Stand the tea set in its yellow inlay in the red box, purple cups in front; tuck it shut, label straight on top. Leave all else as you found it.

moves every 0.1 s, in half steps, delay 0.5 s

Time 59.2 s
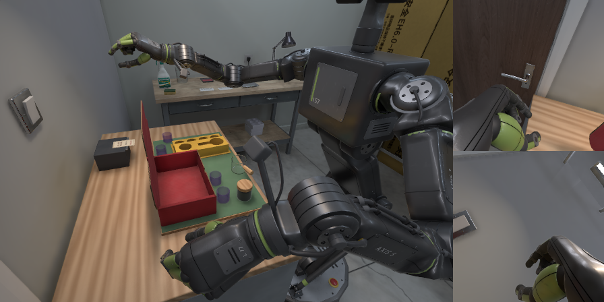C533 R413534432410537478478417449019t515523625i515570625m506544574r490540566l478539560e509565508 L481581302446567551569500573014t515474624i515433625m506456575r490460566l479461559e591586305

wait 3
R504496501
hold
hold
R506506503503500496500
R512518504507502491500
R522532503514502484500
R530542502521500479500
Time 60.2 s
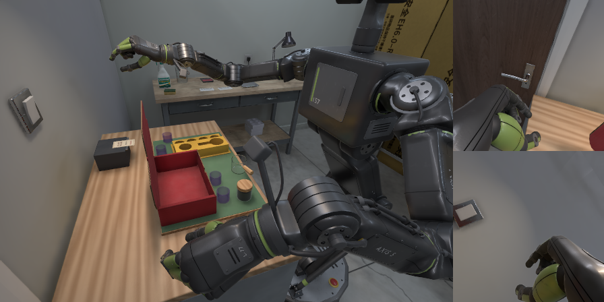C533 R412538434412545485469421446019t515523625i515570625m506544574r490540566l478539560e509564508 L481581302446567551569500573014t515474624i515433625m506456575r490460566l479461559e591586305

R532544504524498475500
R532542504526496473500
R534538503526494473500
R536536503524492475500
R538534503524488475500
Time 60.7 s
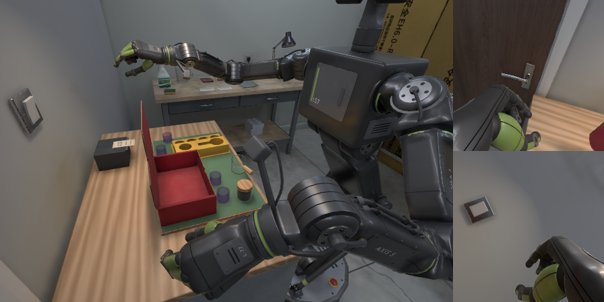C533 R416544435416553490462429441019t515523625i515570625m506544574r490540566l478539560e509562510 L481581302446567551569500573014t515474624i515433625m506456575r490460566l479461559e591586305

R538532505524488475500
R538532505522486475500
R540532506522484475500
R542532506520482475500
R542530504518480474500
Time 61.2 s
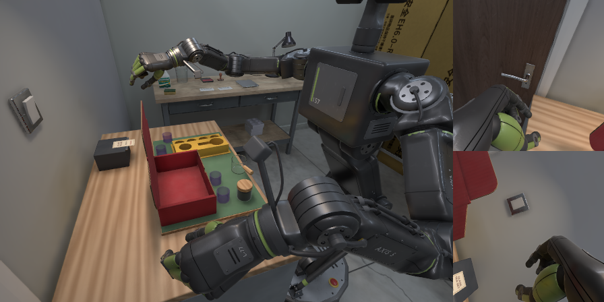C533 R425557436431573501452456424019t515523625i515570625m506544574r490540566l478539560e510555514 L481581302446567551569500573014t515474624i515433625m506456575r490460566l479461559e591586305

R542530504517480476500
R544532504516478476500
R546534504514476476500
R546534506513474478500
R546534506511474477500
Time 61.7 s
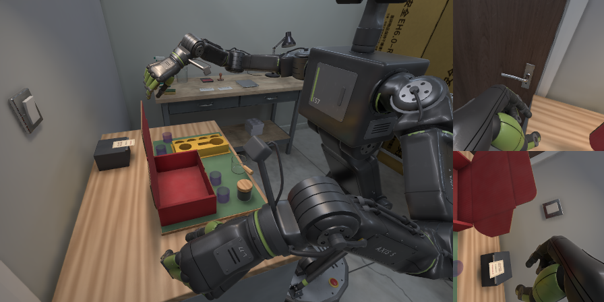C533 R436567438449586509458484411019t515523625i515570625m506544574r490540566l478539560e510550516 L481581302446567551569500573014t515474624i515433625m506456575r490460566l479461559e591586305

R546534506507474477500e500502500
R546536504505472477500e500502500
R546538504503472478500
R548542505501472478500
R546544506499470480500
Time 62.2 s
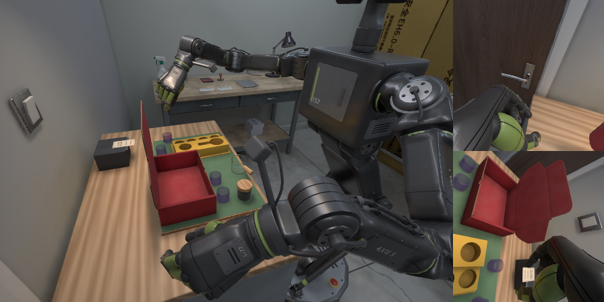C533 R449577439466593512479505402019t515523625i515570625m506544574r490540566l478539560e510550516 L481581302446567551569500573014t515474624i515433625m506456575r490460566l479461559e591586305

R544542506497470481500
R542542506495474481500
R538540503492476483500
R534538503494478485500
R524526503495486489500
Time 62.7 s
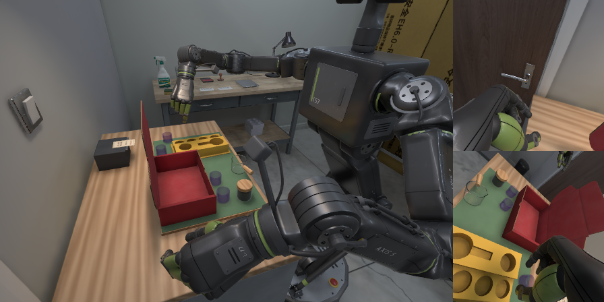C533 R462588441484598509507510401019t515523625i515570625m506544574r490540566l478539560e511552517 L481581302446567551569500573014t515474624i515433625m506456575r490460566l479461559e591586305

R516516502497492494500
R508506501498496498500
hold
hold
hold
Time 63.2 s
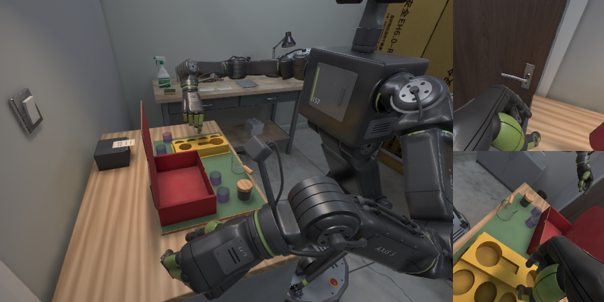C533 R473599441498600501531502405019t515523625i515570625m506544574r490540566l478539560e512558517 L481581302446567551569500573014t515474624i515433625m506456575r490460566l479461559e591586305

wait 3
R502506502
R502514502
R504524503
R504530501500498500500
R504532503
R504532503
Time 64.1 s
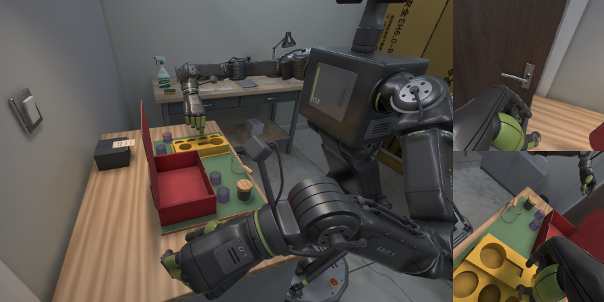C533 R474601441500600500534500406019t515523625i515570625m506544574r490540566l478539560e513560517 L481581302446567551569500573014t515474624i515433625m506456575r490460566l479461559e591586305

R502526500
R502522500
R502514500
R502508500
hold
